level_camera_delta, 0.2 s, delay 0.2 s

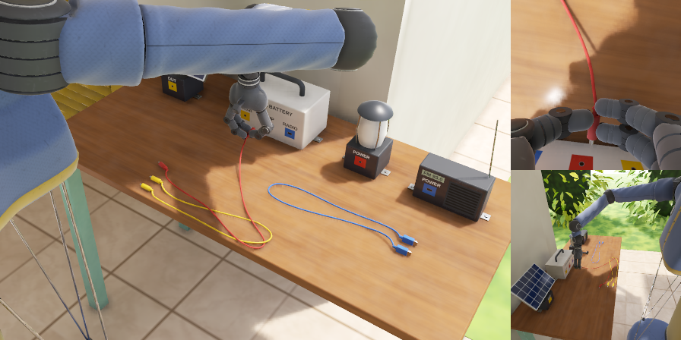R -3 1013 1405, 1 100 6, -88 -2 48, 1, tips 0 -14 160, 15 8 163, -15 11 161. Base. Camera 1068, 1 63 78, 100 -2 0

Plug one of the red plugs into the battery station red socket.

R510514512500510498499t500526480i500475482m500479487 B500500500
